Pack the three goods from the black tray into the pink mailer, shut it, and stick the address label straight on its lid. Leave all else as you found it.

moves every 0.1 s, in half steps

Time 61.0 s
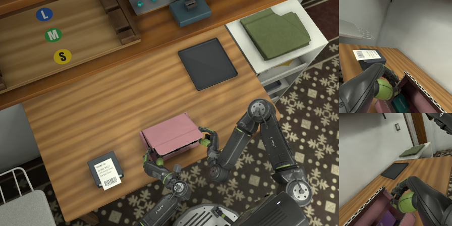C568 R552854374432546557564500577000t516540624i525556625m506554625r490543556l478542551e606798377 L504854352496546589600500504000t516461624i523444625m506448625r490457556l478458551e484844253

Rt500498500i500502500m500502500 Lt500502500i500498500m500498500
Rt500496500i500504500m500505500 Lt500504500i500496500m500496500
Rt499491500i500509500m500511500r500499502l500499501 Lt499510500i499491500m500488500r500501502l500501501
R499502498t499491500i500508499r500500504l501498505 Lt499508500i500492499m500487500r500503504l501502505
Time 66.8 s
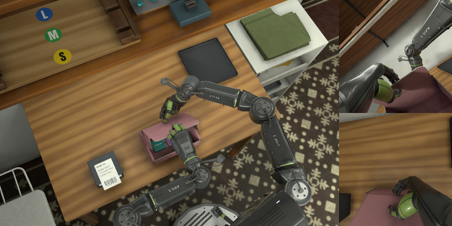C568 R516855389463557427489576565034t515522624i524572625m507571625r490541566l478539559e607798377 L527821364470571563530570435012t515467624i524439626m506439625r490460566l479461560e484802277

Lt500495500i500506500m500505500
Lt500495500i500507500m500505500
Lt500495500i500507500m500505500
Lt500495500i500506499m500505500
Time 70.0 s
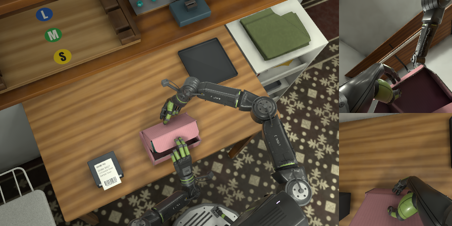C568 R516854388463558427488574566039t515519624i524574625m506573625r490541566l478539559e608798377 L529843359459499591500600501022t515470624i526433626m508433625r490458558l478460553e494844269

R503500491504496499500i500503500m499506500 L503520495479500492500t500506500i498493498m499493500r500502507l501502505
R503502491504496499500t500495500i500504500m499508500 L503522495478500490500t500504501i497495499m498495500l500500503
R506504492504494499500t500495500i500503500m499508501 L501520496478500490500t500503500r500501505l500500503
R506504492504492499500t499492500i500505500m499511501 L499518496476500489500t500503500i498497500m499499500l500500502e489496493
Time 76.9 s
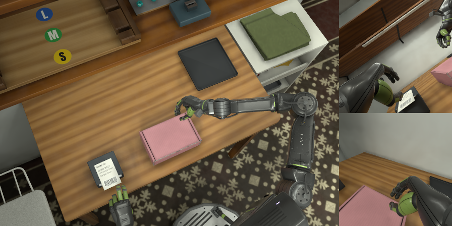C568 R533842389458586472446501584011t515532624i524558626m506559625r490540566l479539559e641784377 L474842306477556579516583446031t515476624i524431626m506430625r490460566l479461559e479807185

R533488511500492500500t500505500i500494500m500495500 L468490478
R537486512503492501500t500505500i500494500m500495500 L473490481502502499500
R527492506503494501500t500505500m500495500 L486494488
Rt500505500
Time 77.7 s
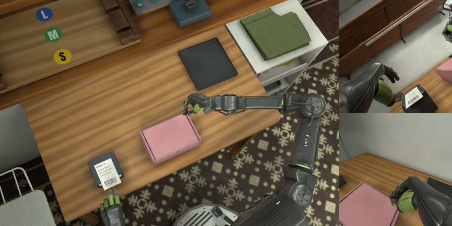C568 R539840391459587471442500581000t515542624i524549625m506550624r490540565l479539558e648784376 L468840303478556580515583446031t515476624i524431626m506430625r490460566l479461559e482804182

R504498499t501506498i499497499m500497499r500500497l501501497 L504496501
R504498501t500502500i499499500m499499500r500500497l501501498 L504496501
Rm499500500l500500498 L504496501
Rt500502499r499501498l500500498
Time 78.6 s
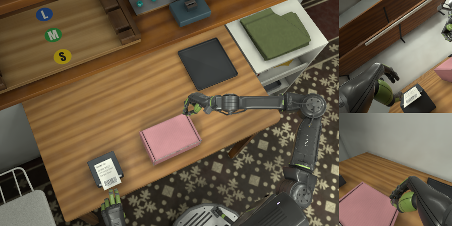C568 R540840391459587471442500581000t515542624i524550626m506550625r490541560l478540554e648784376 L468844303478556580515583446031t515476624i524431626m506430625r490460566l479461559e480806184

L498570507
L497562511t500499500m500501500e480524538
Rr500500501 L497552518501498502500e480522542
L494534527t500497499i500503499
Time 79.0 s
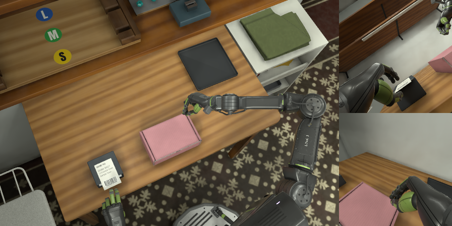C568 R539840391459587471442500581000t515542624i524550626m506550624r490541560l478540555e648784376 L467857307478555580515583447030t515476624i524431626m506431625r490460566l479461559e476811192

L493518531t500493499i500505499m500502500r500500498l500500499
L492502534t500499500i500501500m501500500r499500500l500500501
L491496530t500496499i500502499m500502499r500500499l501500500
L493498525t500502500i500499500m500500501r500500501l500500501
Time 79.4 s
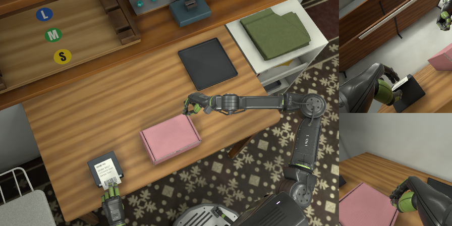C568 R539840391459587471442500581000t515542624i524550626m506550624r490541561l478540555e648784376 L465860314477555580515583447023t515472624i524434625m506432625r490460565l479461559e474814198

L496498522t500497500i500501500m500502500r500500499l500500499
L497496516t500493499i499503500m500504499r500500497l500500498
L499496509t501488497i499506499m500506498l501500497
Lt500502500i500499500m500500501r500500502l500500501
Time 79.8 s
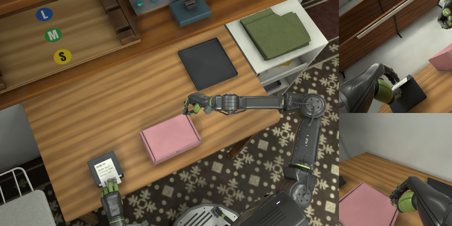C568 R539840391459587471442500581000t515542624i524550626m506550624r490541561l478540555e648784376 L464860318477556580515583447012t516465622i523438624m506437624r490460563l479461557e473816201

Lt500500501i501500500m500501500r500500502l500500501
Lt499503502i501501501m500503501r500500502l500500502
Lr500500501
Lt500498501i500503501m500504501
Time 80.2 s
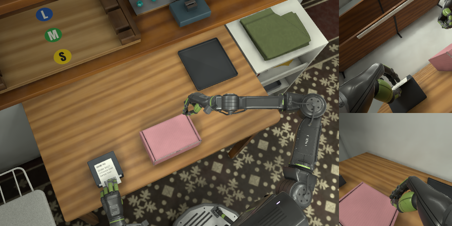C568 R539840391459587471442500581000t515542624i524550626m506550624r490541561l478540555e648784376 L464860318477556580515583447013t515467624i524438625m506439625r490460566l479461559e473816201

Li500505500m500505500
Lt500496500i500506500m500505500
Lt500495500i500506500m500505500
Li500506500m500505500
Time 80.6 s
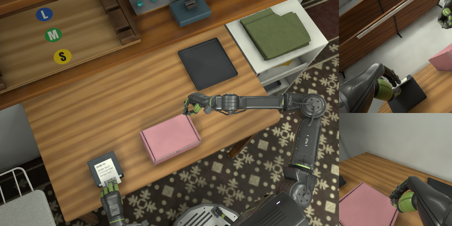C568 R539840391459587471442500581000t515542624i524550626m506550624r490541561l478540555e648784376 L464860318477556580515583447003t515463624i524444626m506445626r490460566l479461559e473816201

Lt500496500i500505500m500505500
L503496495t500497499i499502499m500502499
L508490487t501491496i498504497m500503497r500500498l500500499
L512486479t501486495i498506497m499505496r500500497l501500497
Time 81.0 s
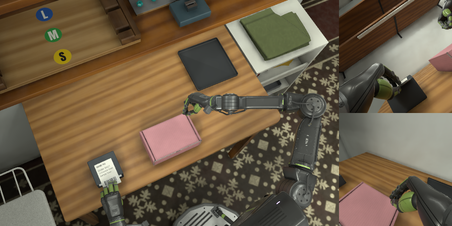C568 R539840391459587471442500581000t515542624i524550626m506550624r490541561l478540555e648784376 L465859317477555580515583447000t515461624i524447626m507447625r490460566l478461559e473815200

L513480475t501487495i498507497m499506497r500500497
L514470472r500500497l501499497
L513456473r500500497
L512446477m500506497r500500497l500500498
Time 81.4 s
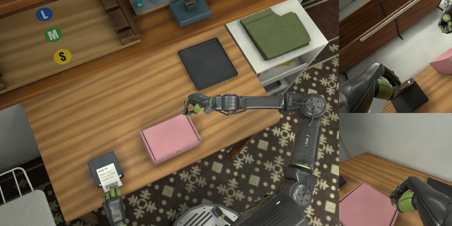C568 R540840391459587471442500581000t515542624i524550626m506550624r490541561l478540555e648784376 L467853311477556580515583447000t515458623i523447625m506448625r490460561l479460555e475811193

L509438482r500500497l500500498
L509436482l500500498
L509436482r500499497l500499498
L510448484
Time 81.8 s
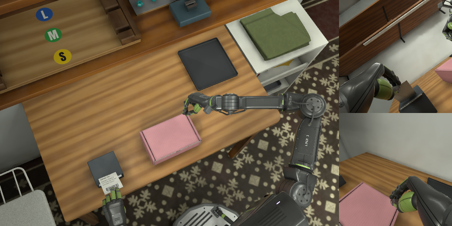C568 R539840391459587471442500581000t515542624i524550626m506550624r490541561l478540555e648784376 L469840307477556580515583446000t515458623i523447625m507448625r490460558l479460553e479806185

L506472492
Lr499499499l500499499
hold
hold
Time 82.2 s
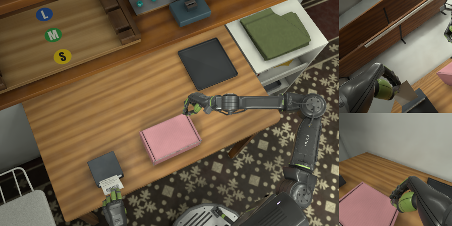C568 R539840391459587471442500581000t515542624i524550626m506550624r490541561l478540555e648784376 L469837306477556580515583447000t515458623i523447625m507448625r490458557l478458551e480805184

Li499506498r500498499
hold
hold
hold
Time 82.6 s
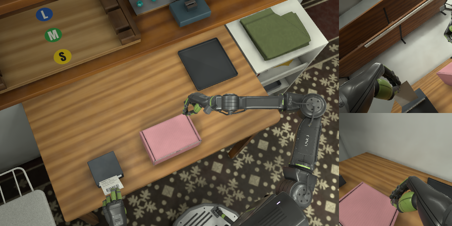C568 R539840391459587471442500581000t515542624i524550626m506550624r490541561l478540555e648784376 L469837306477556580515583447000t515458623i523447625m507448625r490457556l478458551e480805184

R498498501 L527486527502500499500
R496500499 L553476557504500499500
R494500500 L572482576506500500500e457524585
R494500500 L581494586508498500500e452530609
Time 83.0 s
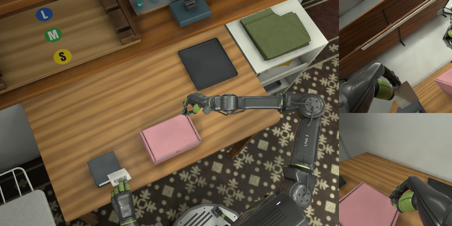C568 R538840391459587471442500581000t515542624i524550626m506550624r490541561l478540555e647784376 L479834316478553582516585449000t515459623i523448625m507448625r490457556l478458551e475808194

R494500500 L586502588508498500500e458536628
R496500499 L586504588508498500500e471542637
R495500497 L586502587511498501500e489550640
R495500497 L586502587513500500500e505552637
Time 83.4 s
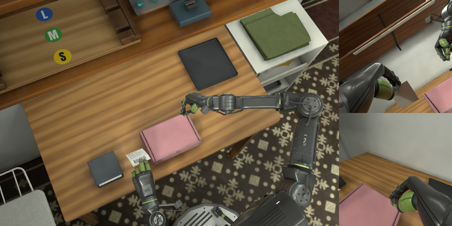C568 R537841391459587471442500581000t515542624i524550626m506550624r490541561l478540555e645784376 L497834336477548585517588455000t515459623i523448625m507448625r490457556l478458551e469817224

R493498498 L585504585510500499500t500490496m499506497e519548634
R493498498 L583504585508498500500e532546630
R495498497 L580502584508500500500e542538621
R495500497 L576504577506500500500e548532607
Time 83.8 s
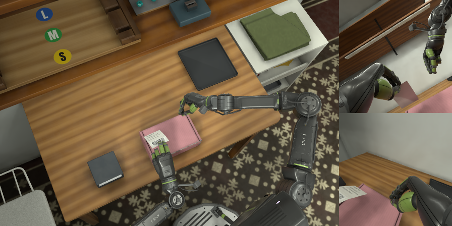C568 R535841391459587471442500581000t515542624i524550626m506550624r490541561l478540555e643783377 L515836356477542588518590461000t515459623i523448625m506448625r490457556l478458551e475827252

R493500498 L563516562504500501500e546530582
R492498496 L548524546e541528557
L525516521502500499500e524516530
L508504504
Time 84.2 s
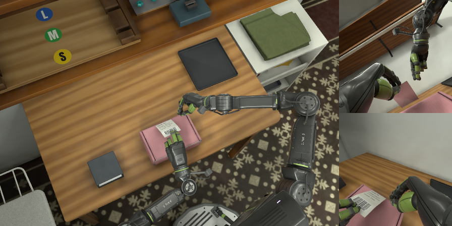C568 R534842391459586471442500581000t515542624i524550626m506550624r490541561l478540555e642783377 L526840366476540588518591463000t515459623i523448625m506448625r490457556l478458551e484833265

hold
hold
hold
hold
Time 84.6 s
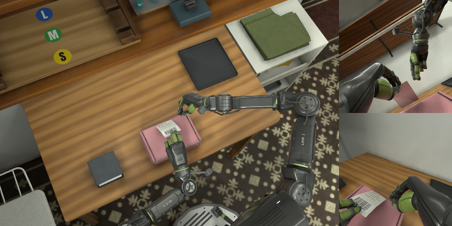C568 R534842391459587471442500581000t515542624i524550626m506550624r490541561l478540555e642783377 L526840366476540588518591463000t515459623i523448625m506448625r490457556l478458551e484833265

R499498498 L497498497
hold
hold
L499496496
hold
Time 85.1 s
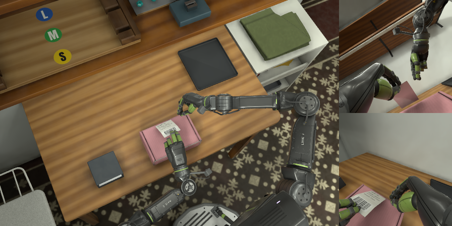C568 R534842391459586471442500581000t515542624i524550626m506550624r490541561l478540555e642783377 L525840366476540588518591463000t515459623i523448625m506448625r490457556l478458551e483833265

hold
R485508486 L507510489502502499500
R471518475 L513522481
R466522471 L511528480499502498500
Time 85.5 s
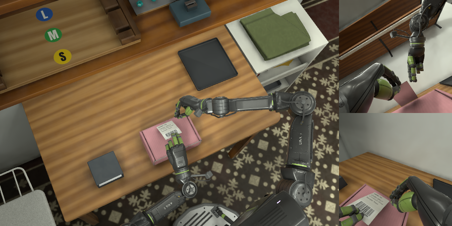C568 R530845388459587471442500581000t515542624i524550626m506550624r490541561l478540555e639784377 L527843364478540589518591464000t515459623i523448625m506448625r490457556l478458551e484835264

R466520471 L507526483
R466520471e461504504 L508528485
R468520472e459504502 L508528485t499490496i499505498
R468522472 L507528487
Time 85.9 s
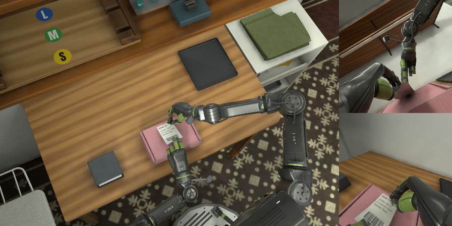C568 R523850383459587471442500581000t515542624i524550626m506550624r490541561l478540555e630785378 L529850361478540589518591463000t515459623i523448625m506448625r490457556l478458551e485838262

R471522473 L505524490
R483526480 L502514493
R496528489 L501504496
R502528493 Le497492503
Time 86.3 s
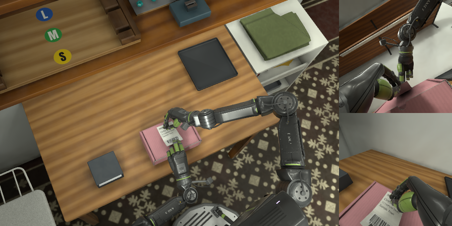C568 R520856380459587471442500581000t515542624i524550626m506550624r490541561l478540555e626789379 L529852360478540589518591463000t515459623i523448625m506448625r490457556l478458551e486841261

R504526492
R503516495
Rm500499500
hold
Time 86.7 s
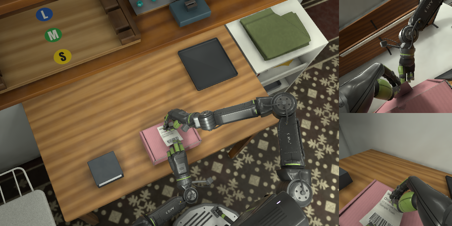C568 R520858380459586471442499581000t515542624i524550626m506549623r490541561l478540555e625791379 L529852360478540589518591463000t515459623i523448625m506448625r490457556l478458551e486840261

hold
R503510497 Lt500495498i500502499m500503498
R503512497 Lt500501500i500501500m500501500
Lt500502500i500498500m500498500
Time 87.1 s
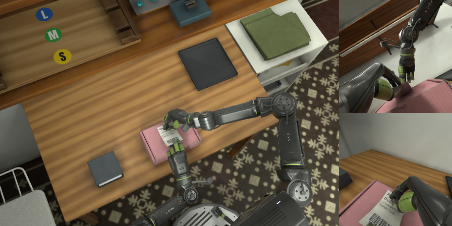C568 R519858380459586471442499581000t515542624i524550626m506549623r490541561l478540555e625792379 L529852360478540589518591463000t515460623i523448625m506448625r490457556l478458551e486840261

Lt500504500i500496500m500495500
Lt500509500i500490500m500490500r500501502l500501501
Lt500511501r500504504l500500503
Lt500510501m500494501r500501505l500501504
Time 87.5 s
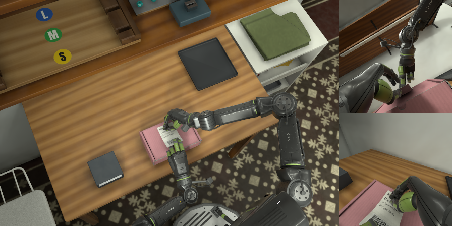C568 R519858380459586471442499581000t515542624i524550626m506549623r490541561l478540555e625792379 L529852360478540589518591463016t515470624i523439625m506438625r490459559l478459553e486840261

Lt500507500i500497500r500501503
Rt501503499 Lt501504500r500500502l501502504
L501498497r500500502
L503496491t501500501r500500502l501501503
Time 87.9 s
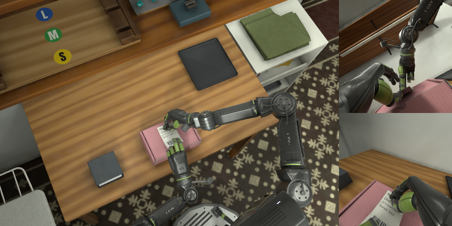C568 R519858380459586471442499581000t515541624i524550626m506549623r490541561l478540555e625792379 L529852360478540589518591463023t515475624i523437625m506437625r490459562l479461558e486840261

L507496483t501499501r500500502
L513496475t500497500r500500502
L513496469t500495500r500500502l500500501
L514496464r500500502
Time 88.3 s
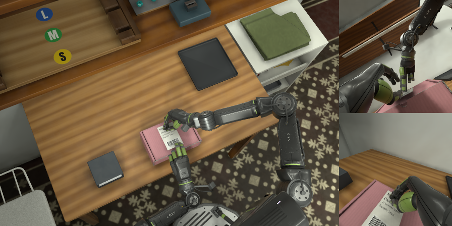C568 R520858380459586471442499581000t516541624i524550626m506548623r490541561l478540555e625792379 L532852355478540589518591463020t515472625i523437625m506437625r490460565l479461559e485841259

R503512497 L518496463e496504489
L520494462e497504490
L518494465e499506490
Rm500501502 L510498478
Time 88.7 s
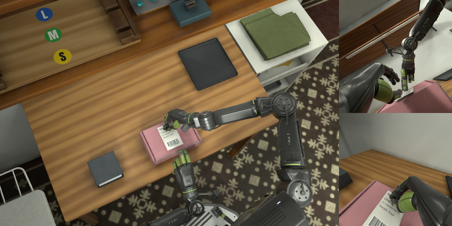C568 R519858380459586471442499581000t516541624i524550626m506548623r490541561l478540555e625792379 L536851347478540589518591463018t516470625i523437625m506437625r490460566l479461560e485842257

L503498491
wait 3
L500498500
hold
L501498502
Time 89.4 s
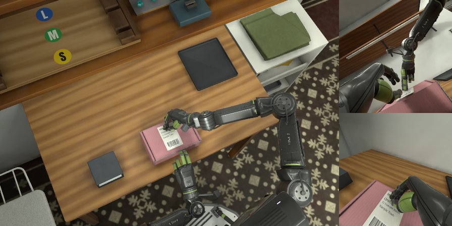C568 R519858380459586471442499581000t516541624i524550626m506548623r490541561l478540555e625792379 L536851347478540589518591463018t516470625i523437625m506437625r490460566l479461560e485843256

hold
hold
hold
R503500495 L502498493m500499500
R506488492 L505496488t499502500i500498501m500498500
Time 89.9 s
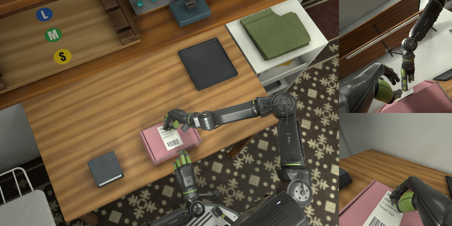C568 R520858380459587471442500581000t516541624i524550626m506549624r490541561l478540555e625791379 L536851347478540589518591463018t516470625i523437625m506436625r490460566l479461560e485843256

R510482478 L506496486
R517482466 L507494483t500503500i500498500m500498500
R519496461 L511492480
R515508468 L509494482i500498500m500498500
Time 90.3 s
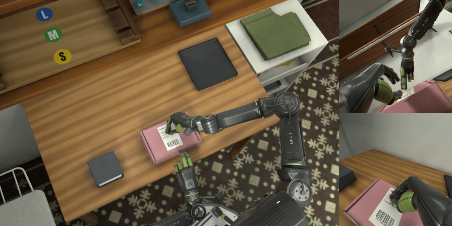C568 R523856374459587471442500581000t516541624i524550626m506550625r490541561l478540555e628791379 L537850344478540589518591463023t515473625i523434625m506434625r490460566l479461560e485844255

R509518481 L507496487
R501520491 L503496491
L502496493
L500498494
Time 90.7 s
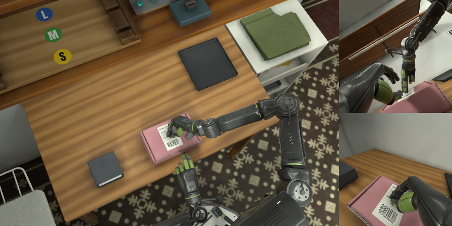C568 R523858372459587471442499581000t516541624i524550626m506549624r490541561l478540555e629793380 L538850342478540589518591463025t515473625i523433626m506433626r490460566l479461560e486844255

R501498497 L501498496
R502488493e502486499
R510484478e506484498
R518484463
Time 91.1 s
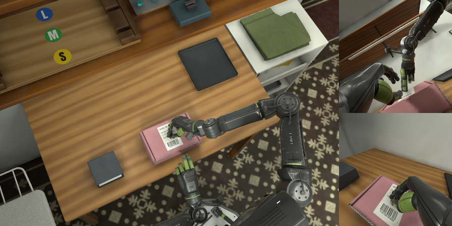C568 R524856370459587471442500581000t516541624i524550626m506550625r490541561l478540555e629791379 L538850342478540589518591463025t515473625i523433626m506433626r490460566l479461560e486845254

R520496458m500499499
R515506466
R509518481
R502520493
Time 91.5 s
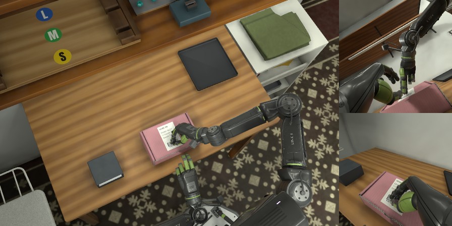C568 R528858363459587471442500581000t516541624i524550626m506549624r490541561l478540555e630793380 L538849341478540589518591463025t515473625i523433626m506433626r490460566l479461560e486845254

R501512497
hold
hold
R501506497m500500501
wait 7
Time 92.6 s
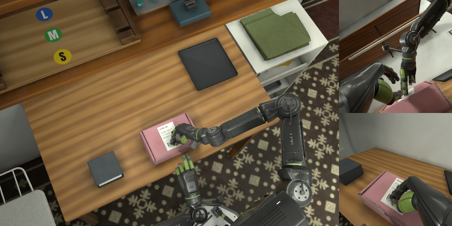C568 R527858363459587471442500581000t516541624i524550626m506548623r490541561l478540555e630794380 L538849342478540589518591463025t515473625i523433626m506433626r490460566l479461560e486845254

R517474507500502500500t501503499m500501501 L492472496t500501500i500499500m500499500e491480505
R536444520500506500500t500499500i500503500m500505502r500500502l500500502 L486448496500496500500t500504500i500497500m500497500e487474506
R552434534500510500500t500495500i501508501m500507501r500500503l500500503 L478452496500490500500e490482503
R565450541499512498500t500494500i501510501m500508500r500501503 L474472496500486500500t500504500i500496500m500496500e494492500
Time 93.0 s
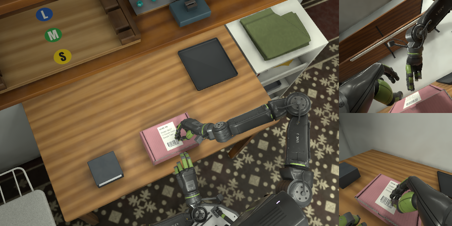C568 R534850368458587473445500584000t516540624i524554626m506553625r490541563l478540557e639789378 L535842341475540588519591464031t515476625i523430626m506430626r490460566l479461560e484841255

R562460539500514500500t500493500i500507499m500508500r500500502l500500502 L474482496503486501500
R555464535500512500500t500494500i499504499m500506500r500500502 L474486496503486501500t500504500i500496500m500496500
R555466535500510500500t500495501i500504500m500505501r500499501 L472488496500488500500
R555466535499510498500t500494500i500506500m500506500r500499501l501499501 L474488496500490500500t500504500i500496500m500496500
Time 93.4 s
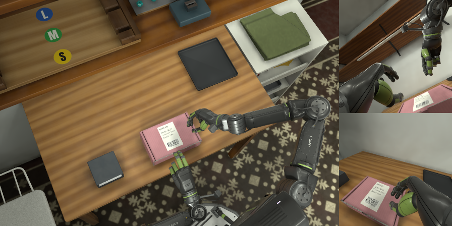C568 R547842376455586477453500588015t515532624i524562625m506562625r490541565l478540559e655788374 L529839341467540585523591466039t515480625i523426626m506426626r490460566l479461560e483841255

R549470529499508498500t500495500r500499501 L478488496500494500500
R536476522500504500500 L482490497500496500500
R521486512 L489494497
hold
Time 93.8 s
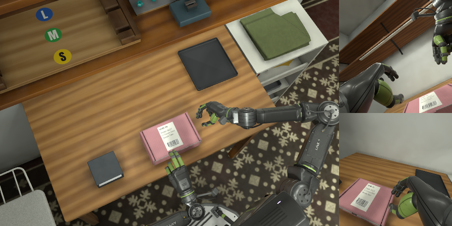C568 R555837382455586478457500590024t515527624i524566625m506566625r490540566l479539559e664789370 L525837341464540584524591467044t515482625i523423626m506423626r490460566l479461560e482839253

L499498496
hold
hold
hold
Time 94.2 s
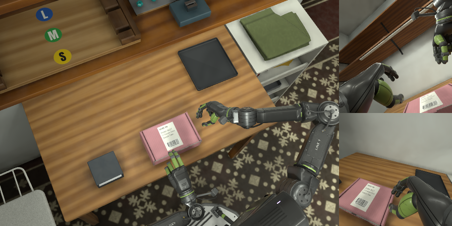C568 R555837382455586478457500590024t515527624i524566625m506566625r490540566l479539559e664789370 L525837341464540584524591467044t515482625i523423626m506423626r490460566l479461560e482839253

hold
hold
hold
hold
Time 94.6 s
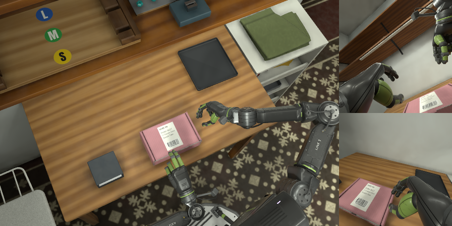C568 R555837382455586478457500590024t515527624i524566625m506566625r490540566l479539559e664789370 L525837341464540584524591467044t515482625i523423626m506423626r490460566l479461560e482839253

hold
hold
hold
hold
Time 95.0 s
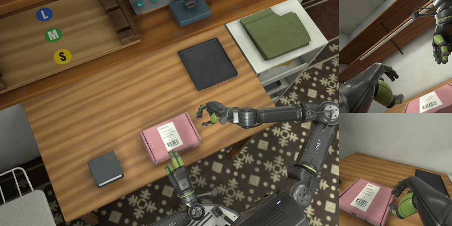C568 R555837382455586478457500590024t515527624i524566625m506566625r490540566l479539559e664789370 L525837341464540584524591467044t515482625i523423626m506423626r490460566l479461560e482839253

done
